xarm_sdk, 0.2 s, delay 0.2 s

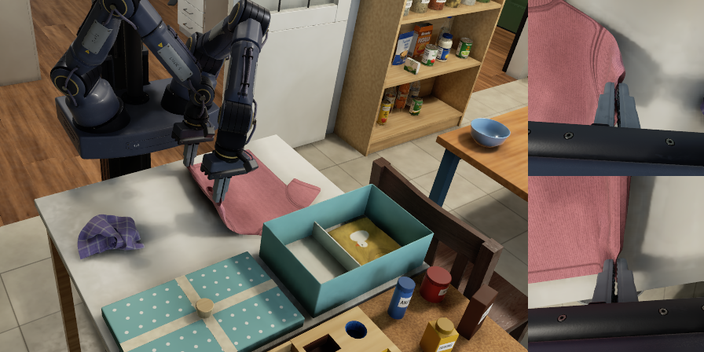R 328 21 38, 0 -14 -99, 3 -99 14, 3. L 564 -10 89, 0 -14 -99, 3 -99 14, 3. Base. Camera 1499 -562 945, -66 48 -58, 53 84 10
right.set_servo_cartesian([327.9, 20.6, 37.8, 171.7, 0.1, 1.9])
right.set_gripper_position(24)
left.set_servo_cartesian([564.1, -10.3, 88.8, 171.9, 0.2, 1.7])
left.set_gripper_position(25)
base.move(0.0, 0.0, 0.0)

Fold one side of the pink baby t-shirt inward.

right.set_servo_cartesian([328.0, 35.5, 42.6, 164.3, -0.1, 1.9])
right.set_gripper_position(0)
left.set_servo_cartesian([562.1, 40.6, 105.1, 164.7, 0.2, 1.8])
left.set_gripper_position(27)
base.move(-0.1, 0.0, 0.0)
